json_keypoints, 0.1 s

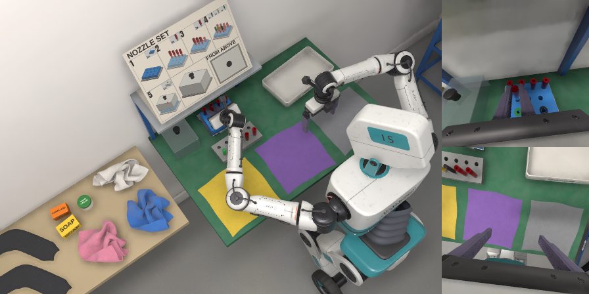R 371 -24 175, 0 0 -100, 0 -100 0, 128. L 727 263 95, 77 0 -64, 0 -100 0, 18. Base. Camera -244 720 1763, 42 -20 -88, -58 -81 -9
{"right": {"points": [371.4, -23.9, 294.6, 371.3, 50.2, 174.7, 371.4, -97.8, 174.5]}, "left": {"points": [635.4, 262.7, 172.7, 727.3, 244.1, 95.4, 727.2, 281.8, 95.4]}, "base": [0.0, 0.0, 0.000]}

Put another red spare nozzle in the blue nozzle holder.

{"right": {"points": [371.4, -23.9, 294.7, 371.4, 50.2, 174.7, 371.4, -97.8, 174.6]}, "left": {"points": [635.5, 262.7, 170.7, 727.3, 247.4, 93.4, 727.2, 278.5, 93.4]}}
